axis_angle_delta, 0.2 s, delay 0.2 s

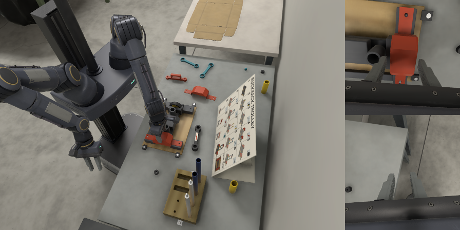R 309 -396 154, 31 -32 -90, -85 -52 -10, 30. L 441 -86 92, 0 0 -100, 26 -96 0, 61. Base. Camera 905 -533 1095, -39 46 -80, 84 54 -10

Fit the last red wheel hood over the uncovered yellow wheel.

right position: 0.0 0.0 0.0; rotation: -0.99 0.10 0.03 0.1
left position: 0.0 6.2 2.1; rotation: -0.43 0.35 -0.83 1.1
base: 0.0 0.0 0.0
